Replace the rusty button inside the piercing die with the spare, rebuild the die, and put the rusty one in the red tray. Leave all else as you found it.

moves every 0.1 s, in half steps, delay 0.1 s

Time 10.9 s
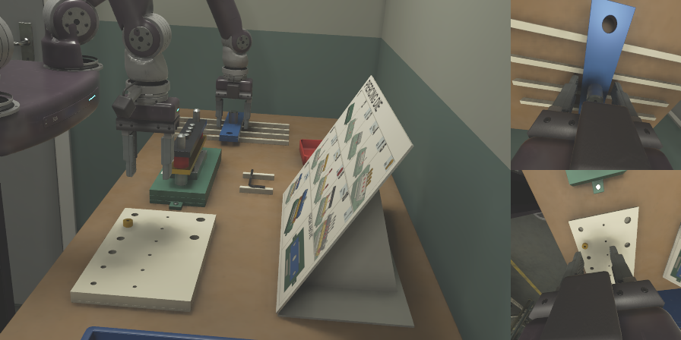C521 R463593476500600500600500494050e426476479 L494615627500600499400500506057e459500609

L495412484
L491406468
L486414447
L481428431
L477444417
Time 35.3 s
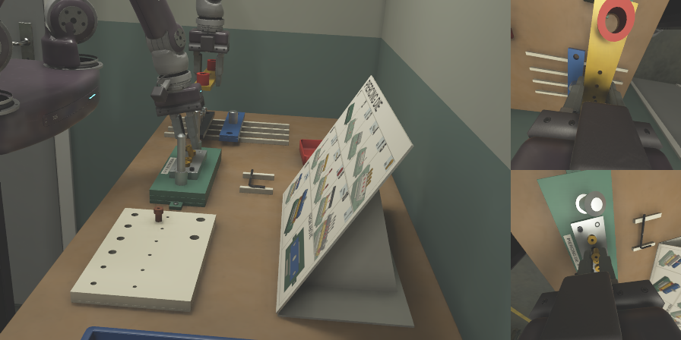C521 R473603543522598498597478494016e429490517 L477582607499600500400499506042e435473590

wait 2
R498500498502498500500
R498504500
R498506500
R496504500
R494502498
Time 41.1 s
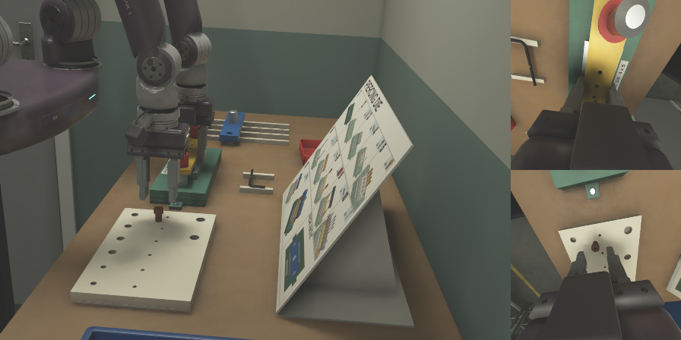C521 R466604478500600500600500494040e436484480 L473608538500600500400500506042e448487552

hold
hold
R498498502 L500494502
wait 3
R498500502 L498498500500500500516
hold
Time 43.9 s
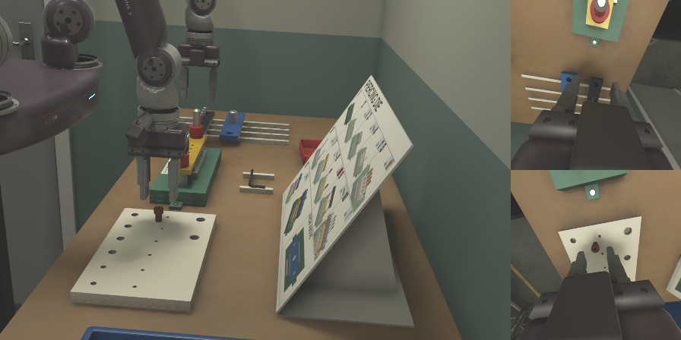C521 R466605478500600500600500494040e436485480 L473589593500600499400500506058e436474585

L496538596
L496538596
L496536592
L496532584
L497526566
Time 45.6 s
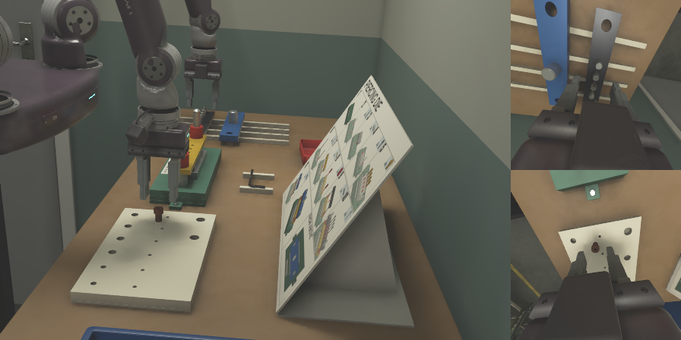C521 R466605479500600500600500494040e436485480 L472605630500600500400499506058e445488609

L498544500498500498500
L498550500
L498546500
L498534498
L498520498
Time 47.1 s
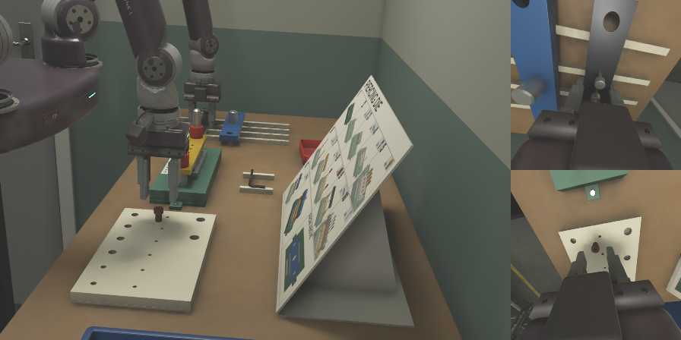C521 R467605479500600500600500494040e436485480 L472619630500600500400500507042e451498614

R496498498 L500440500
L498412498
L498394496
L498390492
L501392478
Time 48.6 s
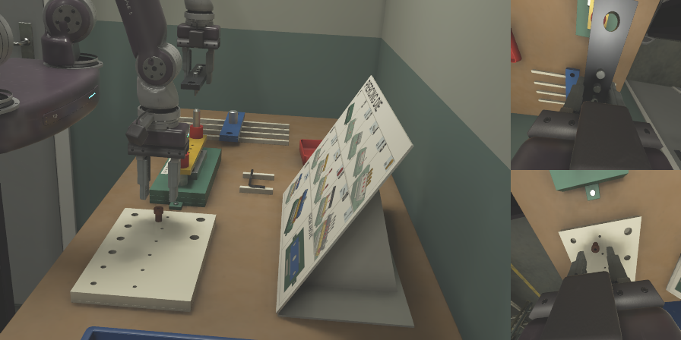C521 R466604479500600500600500494040e436485480 L473577586500600501400500506042e427468581

L499492392
L498492394
L498492394
L498494394498500500500
L498500396
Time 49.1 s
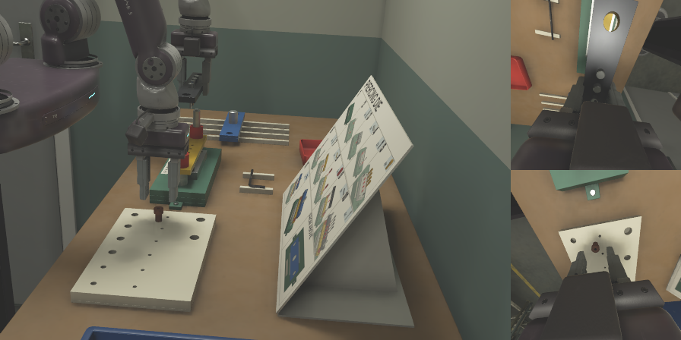C521 R466604478500600500600500494040e436485480 L473577557500600501400500506042e427468570

L500518410
L499534432
L498534462
L499522486
L500508498
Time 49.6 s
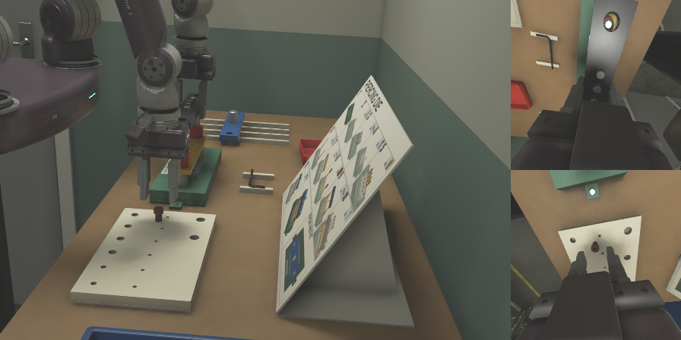C521 R466605478500600500600500494040e436485480 L473585538500600500400500506042e434473559

L498498500
hold
hold
L500500502
L500508504
L498514504502500498500
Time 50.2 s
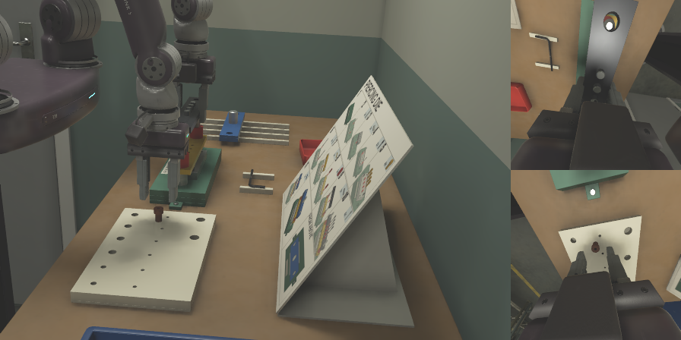C521 R466605478500600500600500494040e436485480 L473587538500600500400500506042e436474558

L498518502
L498524502500500500500
L498528502
L498522500
L498516500
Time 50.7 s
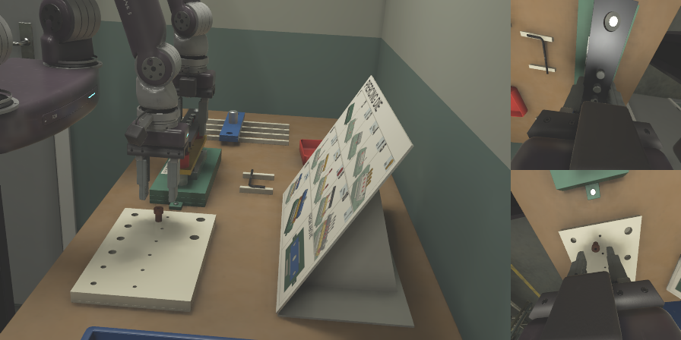C521 R466605478500600500600500494040e436485480 L473594539500600500400500506042e440478556

L500510500
L500506502
L498500502
L498496500
hold
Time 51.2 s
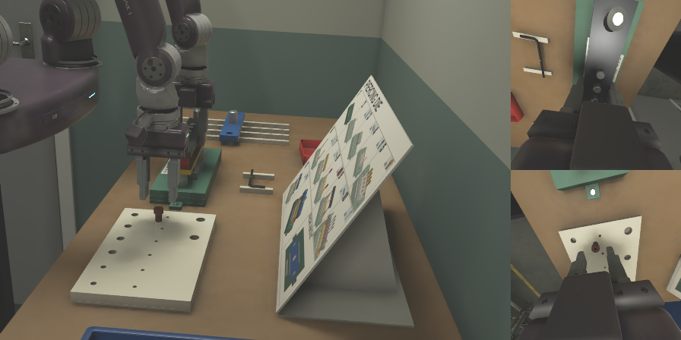C521 R466605478500600500600500494040e436485480 L473599539500600500400500506042e443481555

hold
L500498500500500500516
hold
L498498502
hold
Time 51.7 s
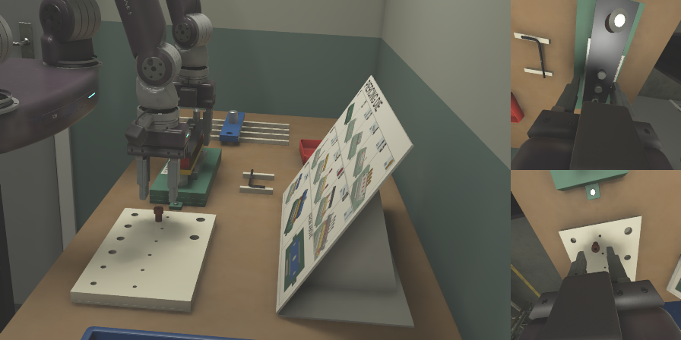C521 R466605478500600500600500494040e436485480 L473599539500600499400500506058e443481555

R498502502500502498500 L496494502
R498506504 L496482502
R498514504 L498460504
R498526502 L500436510
R498528502 L505432532
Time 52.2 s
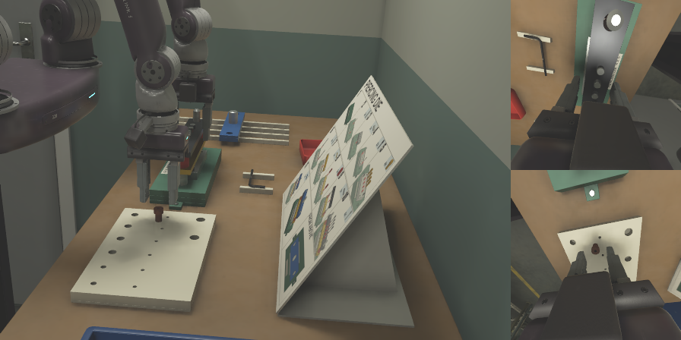C521 R466607479500600500600500493040e437486480 L473595539500600500400500506058e440478556

R498520502 L513446565
R500510502 L520466589502500500508
L522484601
R498500500500500500460 L522496605
L522504603
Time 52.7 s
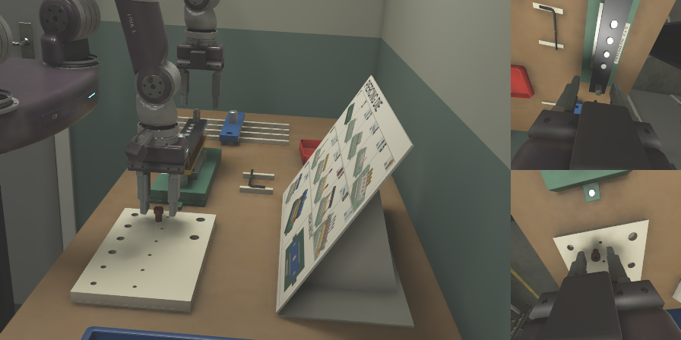C521 R466612479500600500600500493039e440490480 L478582560501600500400501507058e435472571

L522510603
L522516603502500500500
L522524601
L520530599
L520534599
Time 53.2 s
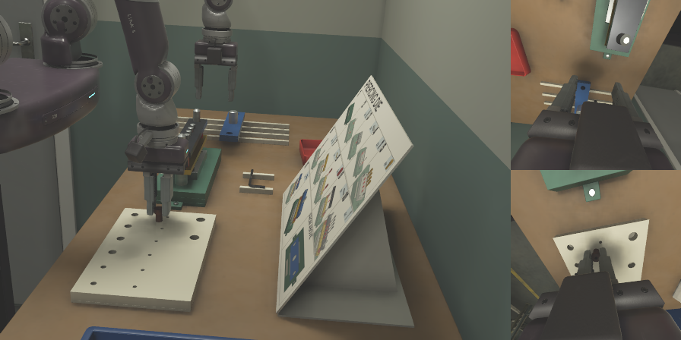C521 R466612479500600500600500493016e440490480 L484586585500600499400500506066e441475581

L522536599
R498492500 L522536597
R498482500 L520536597
R498466500 L518536593502500498500
R498448500 L516532585
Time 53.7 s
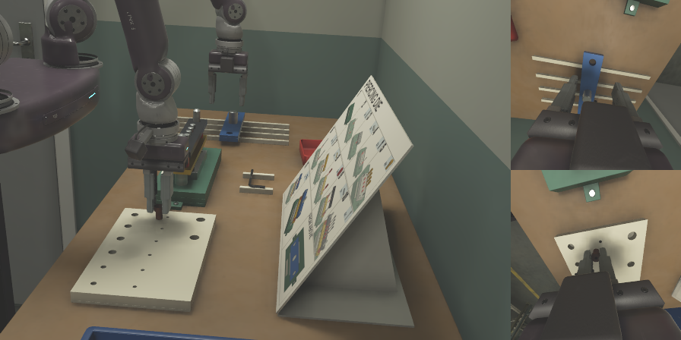C521 R466610479500600500600500493016e439488480 L490596611500600500400500507066e450484596

R496448500 L513524569
R496462498 L508516546
R498478498 L505510524
R498490498500500500500
hold
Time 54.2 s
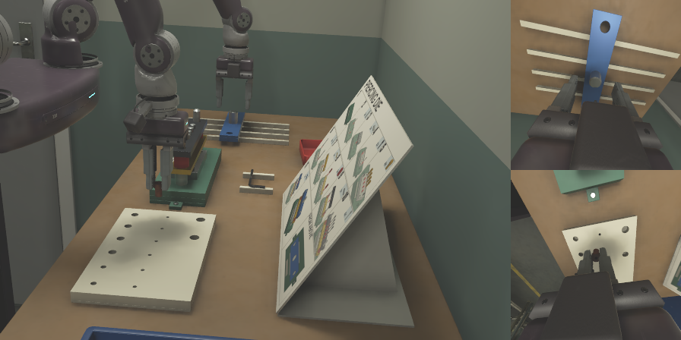C521 R466599479500600500600500493016e432481481 L494602627500600500400500506066e454492605

hold
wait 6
R498498498
hold
hold
R498500498 L498510500
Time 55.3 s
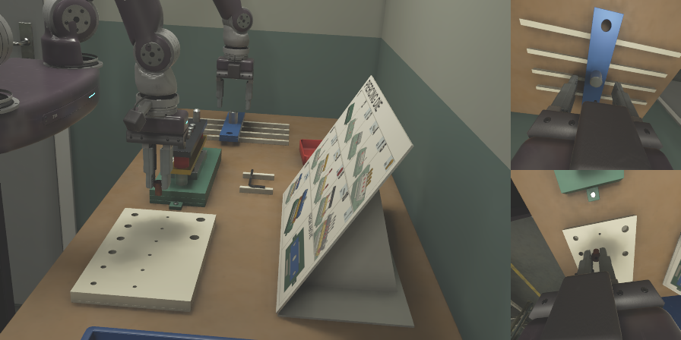C521 R466599479501600500600499493016e432481481 L494602627500600500400500507066e454492605

L496526500
L496546498500498500500
L498558498
L498552498500500500500
R498498498 L498534498
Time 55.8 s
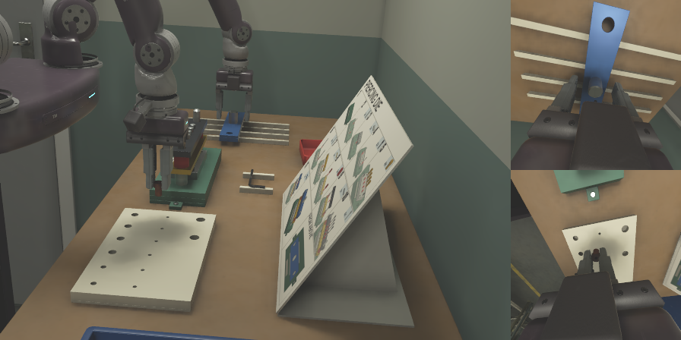C521 R466599479501600500600499493016e432481481 L494612627500600500400500506066e458498608

R498498498 L496516498
hold
hold
hold
L498498500500500500460
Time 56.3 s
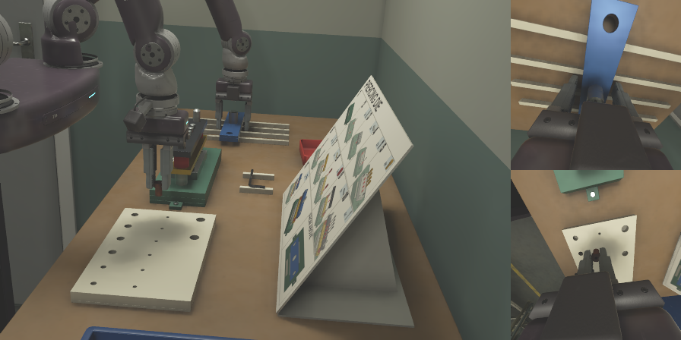C521 R466599479501600500600499493016e432481481 L494617627500600500400500506066e459502609

L498498500500500500460
L498498498500500500460
L498498498500500500490
L498490498500500500490
L498478498500500500490
L500454500
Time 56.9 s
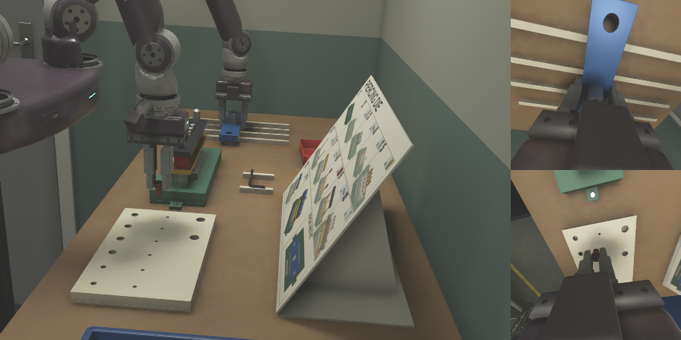C521 R466599479500600500600500493016e432481481 L494616627500600500400500506048e459502608

L498426500
L494402492
L495392484
L493396468
L488408447
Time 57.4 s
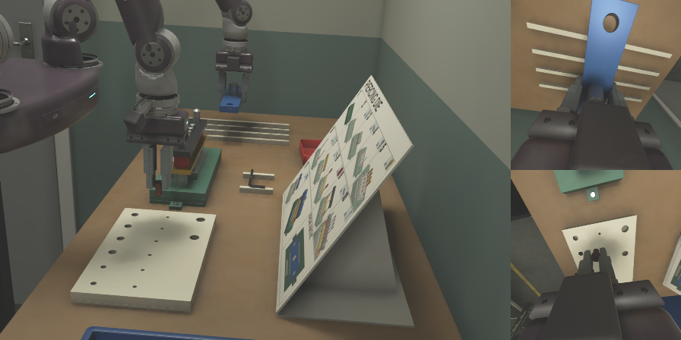C521 R466599479500600500600500493016e432481480 L493595625500600500400500506048e452488604

L481426427
L476446411
L474466401
L472482397
L472490395
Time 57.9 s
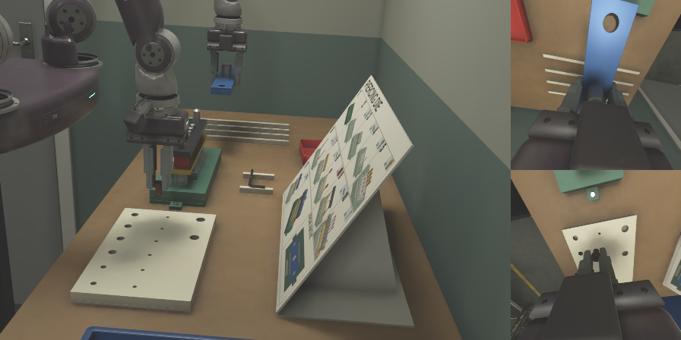C521 R466599479500600500600500493016e432481481 L488581603500600501400500506048e441475590

L474492395
L472494395
L472494395
L472494395
L472496395
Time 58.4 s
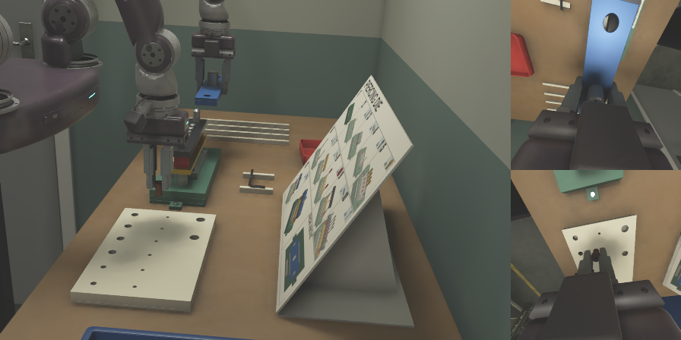C521 R466599479500600500600500493016e432481481 L481580574500600501400500506048e435472577

L472496395
L474494395
L474498399
L476502407
L481508429
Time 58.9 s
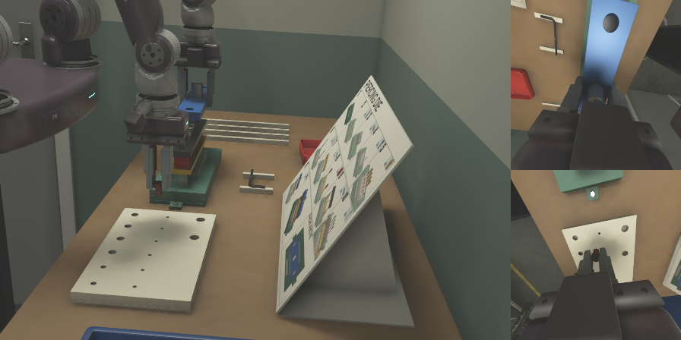C521 R466599479501600500600500493016e432481481 L475581546500600501400500506048e432471565

L488514459
L495512484
L498504496500500500500
hold
hold
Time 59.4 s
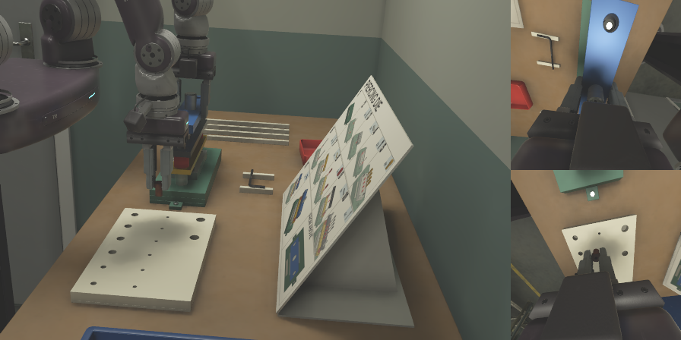C521 R466599479501600500600499493016e432481481 L473584538500600500400500506048e434473559

hold
L496504502
L496512504500502498500
L496518504
L496520502500500500500
L498520502
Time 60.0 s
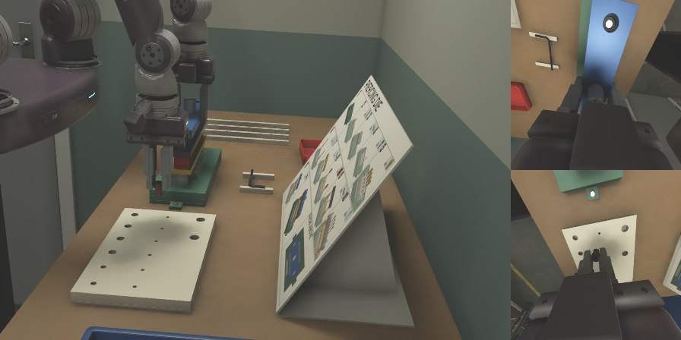C521 R466599479501600500600499493016e432481481 L473587539501600500400501507048e435475559

L498518500
L496514500
L498510502
L498504502
hold
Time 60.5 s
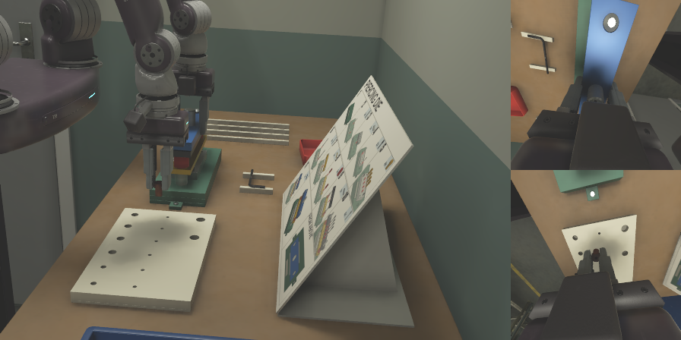C521 R466599479501600500600499493016e432481481 L473593539500600500400500506048e439478557

hold
hold
L498498500500500500520
hold
hold
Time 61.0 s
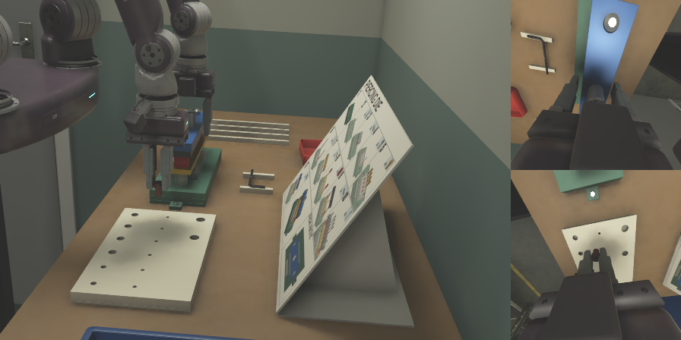C521 R466599479501600500600499493016e432481481 L473593539500600499400500506068e439478557

hold
L498500502
hold
R498492500 L498492502
R498484500 L498480500
R498466502 L498460500
R498446502 L498436502
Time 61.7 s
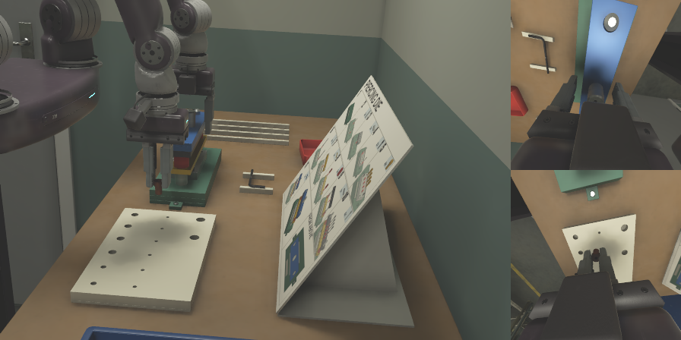C521 R466598479501600500600499493016e431480481 L473592539500600500400500506068e438477557

R498426502 L488418501
R498414500 L476410499
R496412500 L452422498
R498420500 L422450499
R500438502 L408476498
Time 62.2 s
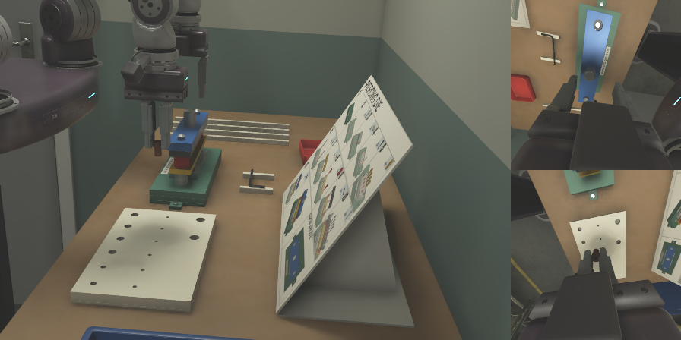C521 R466576479501600500600499493016e414469481 L465570539501600499400501506068e418466566

R500460502 L410492498
R500478500 L426498499e459488518
L450500500e476492511
R500498500 L472500501e488496505
hold
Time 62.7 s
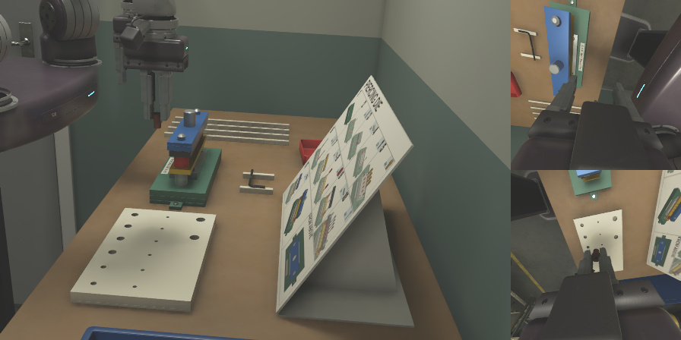C521 R466568479501600500600499493016e412467482 L447568538501600500400501506068e408464571

L496500500
hold
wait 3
R500498502
hold
hold
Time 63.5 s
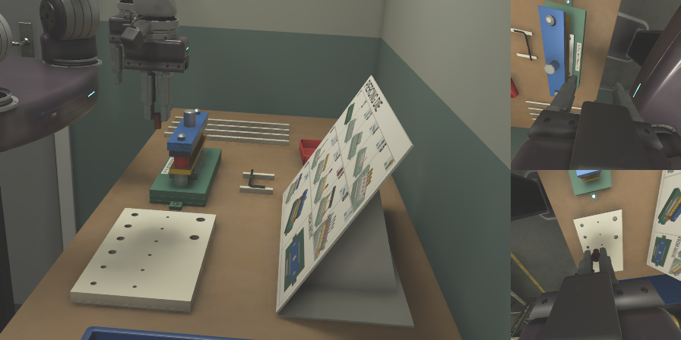C521 R466568479501600500600499493016e412467482 L446569538500600500400500506068e408464571

hold
R498500502 B500503504
B501512517
R500498504 B501524534
B501534549
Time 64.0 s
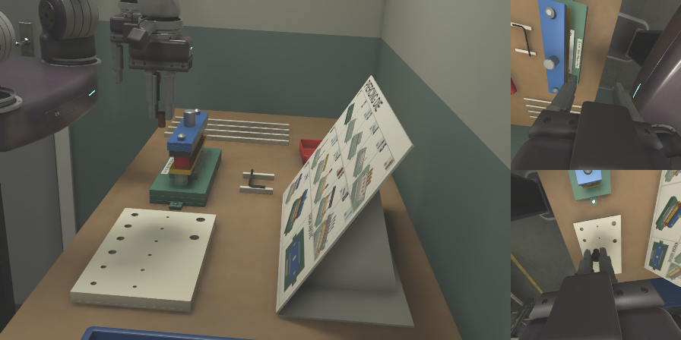C521 R469569487501600501600499498016e416467489 L446568545500600500400500501068e407464578

B500541559
B500544563
B500542561
B501537553
B501528540
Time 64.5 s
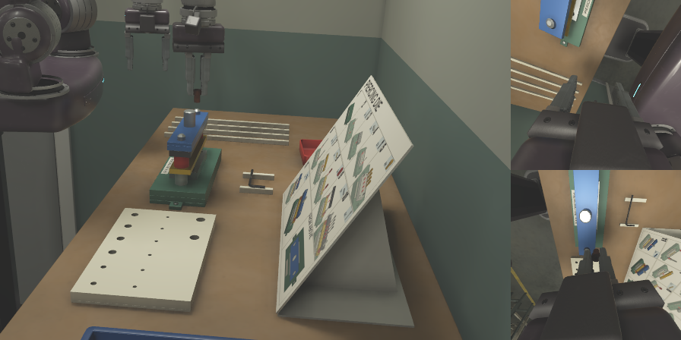C521 R479568529500600500598500519016e425467514 L444569581500600499402500481068e400464600

B501516524
hold
hold
hold
hold
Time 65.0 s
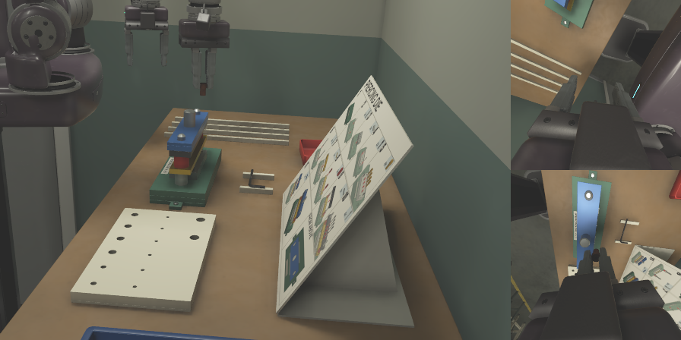C521 R480569539500600501597499525016e428467525 L442569589500600500403500475068e396464609

hold
R507498514500496498500
R519498521500490498500
R538498538502482494500
R556500554504474492500
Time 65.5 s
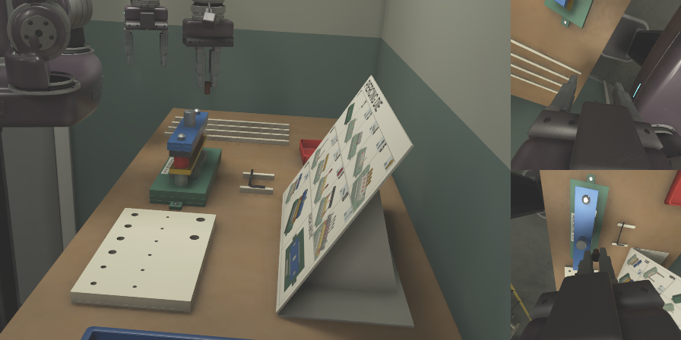C521 R483568543502600500595498530016e429468526 L442569589500600500403500475068e396464609

R567500567502468490500
R573498575503464488500
R573498577503464488500
R573500575503464488500
R575498575503464486500
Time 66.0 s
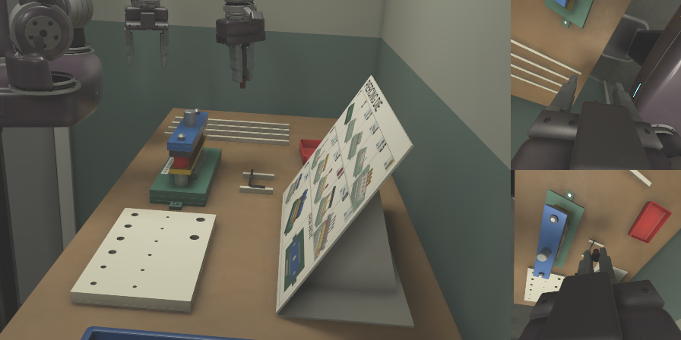C521 R502568562509600503581491558016e441474535 L442569589500600500403500475068e396464609

R575498575503464486500
R575502573501464486500
R575508567499464486500
R574520557499464486500
R572532545499464484500
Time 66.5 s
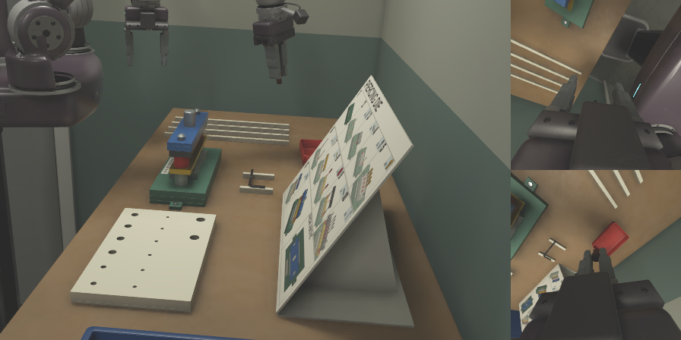C521 R524571583519598507553484583016e457489547 L442569589500600500403500475068e396464609

R571550529499464484500
R570564513499466486500
R564578497497468486500
R559584484497470486500
R551582478497474486500
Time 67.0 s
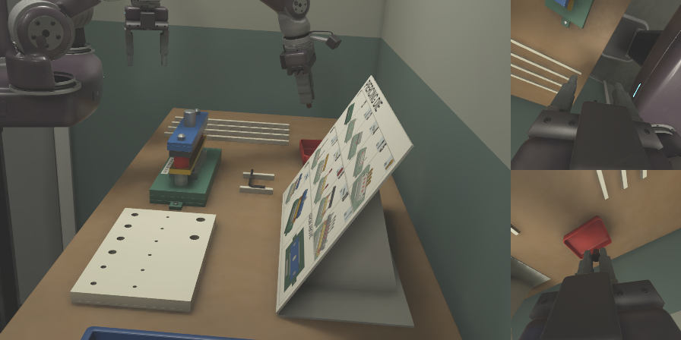C521 R542589586527596511522482596016e469508551 L442569589500600500403500475068e396464609

R543574478497478488500
R531552483498484490500
R518532491498490494500
R508514494
R502502496
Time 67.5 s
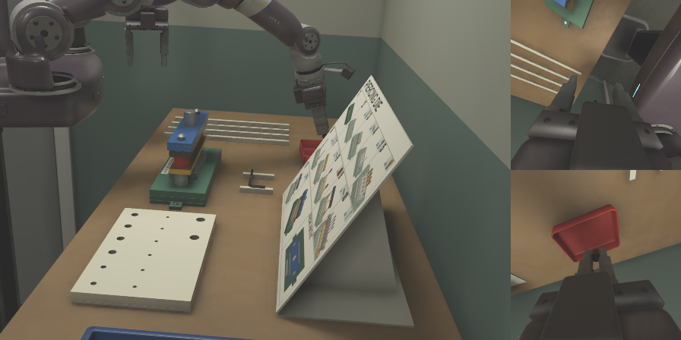C521 R550602583531594513509484598016e474518550 L442569589500600500403500475068e395463609

hold
hold
hold
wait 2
R498506500
R500516500
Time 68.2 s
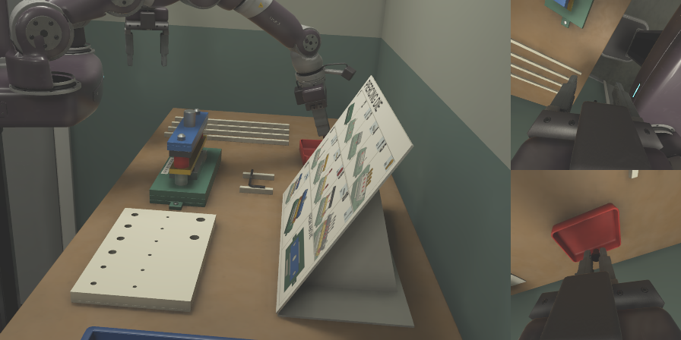C521 R550603582531594513509484598016e475519550 L442569589500600500403500475068e396464609

R500530500502500498500
R500542500
R500540498
R500530498
R498520500
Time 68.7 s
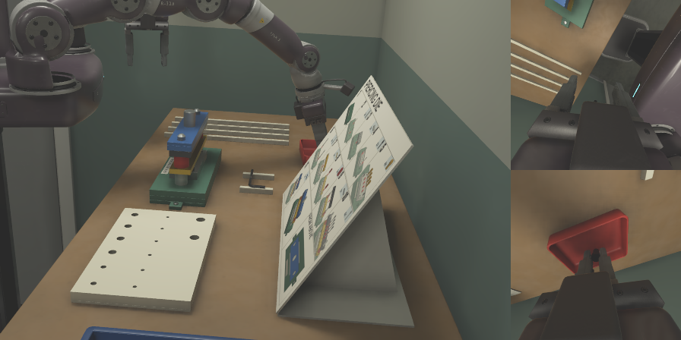C521 R551613582532594514509483598016e476526550 L442569589500600500403500475068e396464609

R496514500
R498506500
R498500500500500500514
hold
hold
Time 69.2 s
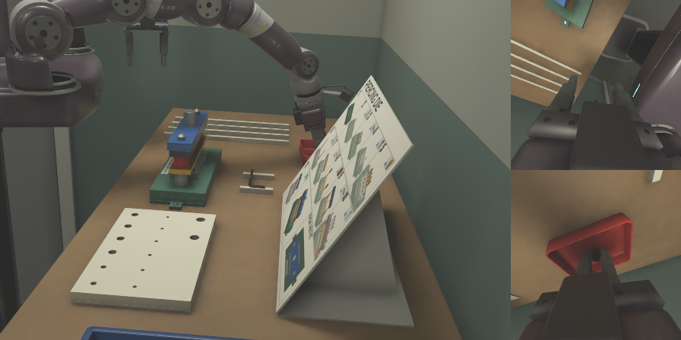C521 R551615582532594514509483598030e476528550 L442569589500600500403500475068e396464609

hold
R498496498
R496486498
R492470498
R486444495
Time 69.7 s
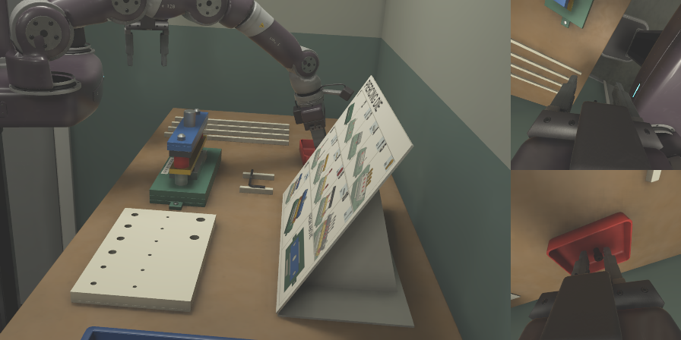C521 R551613582532594514509483598030e476527550 L442569589500600500403500475068e396464609

R474424489500500502500
R455416480498500508500
R435424473495500512500
R425436469493500514500
R425450469491500516500
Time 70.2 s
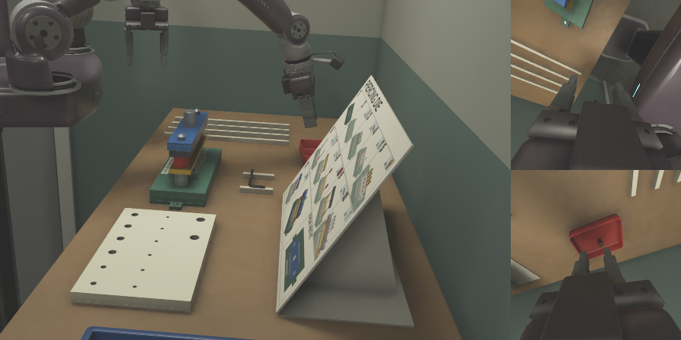C521 R539594578527595512509485598030e470507547 L442569589500600500403500475068e396464609

R443466476493500514500
R467480485498500510500
R484490493498500506500
R492496498
hold
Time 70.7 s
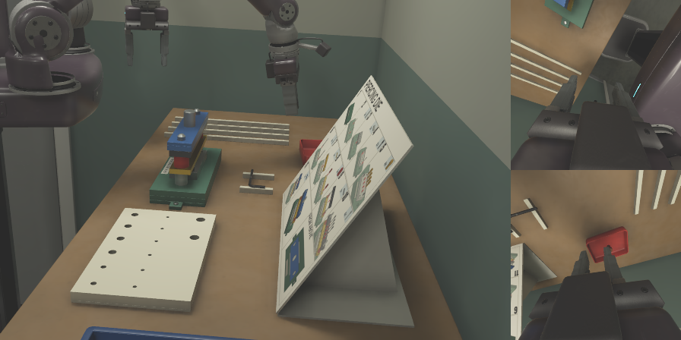C521 R529588573520598508510489599030e463496544 L442569589500600500403500475068e396464609

hold
hold
hold
hold
hold
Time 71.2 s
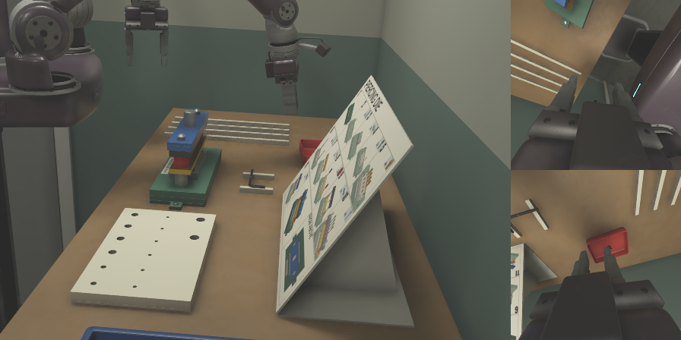C521 R529588573519598508510490599030e463496544 L442569589500600500403500475068e396464609

hold
hold
hold
hold
hold
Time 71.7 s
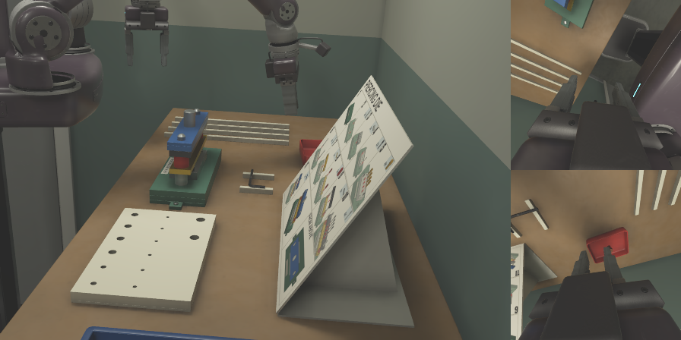C521 R529588573519598508510490599030e463496544 L442569589500600500403500475068e396464609

done
